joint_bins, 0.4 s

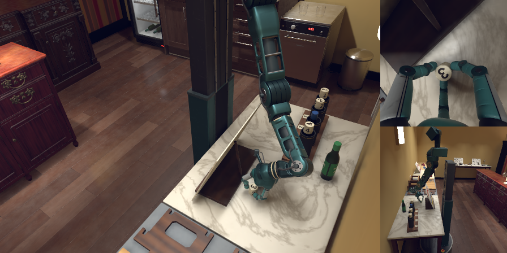R joints 40 26 37 -45 -103 -59, 241 -271 29, -36 5 -93, 87 38 -32, 34, tips 0 -24 153, 22 13 152, -23 13 152. Torso joints 830. Base. Camera 510 -955 946, -49 60 -64, 81 59 -7

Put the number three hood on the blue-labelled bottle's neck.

128 128 128 128 128 128 27 128 133 125 121 124 124 134 124 124 128 128 128 128
